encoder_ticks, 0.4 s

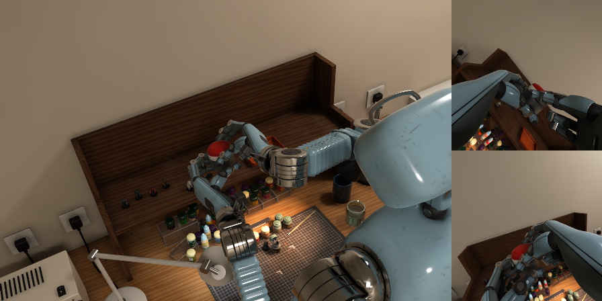R joints 78 15 -58 115 8 -109 133, 514 152 507, 43 67 -60, 87 -48 9, 56, tips 19 52 129, 26 125 128, 6 124 128, -10 64 58, -22 63 51. L joints 5 12 7 138 23 -51 88, 509 163 472, 51 -86 0, -86 -51 1, 63, tips 17 -49 129, 24 -129 128, 6 -127 128, -11 -120 122, -28 -123 106. Torso joints 502. Camera -303 479 1234, 71 -29 -64, -45 -89 -10
2932,2224,1389,3352,2135,809,3561,56,19,52,129,26,125,128,6,124,128,-10,64,58,-22,63,51,2101,2185,2127,3622,2305,1463,3048,63,17,-49,129,24,-129,128,6,-127,128,-11,-120,122,-28,-123,106,502

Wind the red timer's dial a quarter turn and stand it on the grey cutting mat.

2933,2220,1394,3347,2142,805,3558,42,21,69,128,24,109,126,7,109,124,-11,65,58,-22,63,50,2098,2183,2123,3619,2302,1473,3043,79,16,-37,127,25,-138,127,7,-138,127,-11,-138,122,-28,-139,107,502
